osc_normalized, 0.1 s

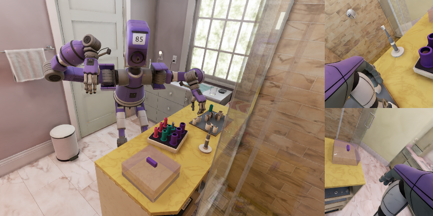R 419 -251 289, 0 0 -100, 99 -14 0, 96, tips 15 -12 123, 21 106 124, 4 106 125, -13 107 122. L 458 340 118, 1 0 -100, -94 -33 0, 36, tips 15 -22 125, 24 -72 125, 7 -72 126, -10 -40 66. Base. Camera 1283 -199 621, -83 31 -47, 30 95 8

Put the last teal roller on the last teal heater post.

[0.000, 0.000, 0.000, 0.000, 0.000, 0.000, -1.00, 0.000, 0.000, 0.000, 0.000, 0.000, 0.000, 0.000, 0.000, 0.000, 0.000, 0.000, 0.000, -0.083, 0.126, -0.007, 0.001, -0.004, -0.019, 0.26, 0.000, 0.000, 0.000, 0.000, 0.000, 0.000, 0.000, 0.000, 0.000, 0.000, 0.000, 0.000, 0.000, 0.000, 0.000]
